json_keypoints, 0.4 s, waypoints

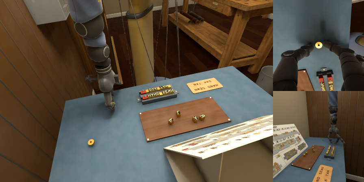R 24 -800 31, 0 0 -100, -34 94 0, 79, tips 0 -26 177, 15 24 179, -15 125 156. Base. Camera 353 -1179 528, -34 65 -68, 92 38 -10
{"arm": {"points": [24.7, -800.1, 151.1, 41.4, -845.9, 30.9, 7.4, -753.3, 31.3], "thumb": [0.0, -26.4, 177.1], "index": [15.2, 24.0, 178.7], "middle": [-15.2, 125.3, 156.5]}, "base": [0.0, 0.0, 0.000]}

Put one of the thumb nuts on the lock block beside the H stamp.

{"arm": {"points": [24.6, -800.4, 143.9, 41.4, -846.3, 23.8, 7.4, -753.8, 24.1], "thumb": [0.0, -26.9, 176.7], "index": [15.2, 24.2, 179.2], "middle": [-15.2, 126.6, 155.5]}}
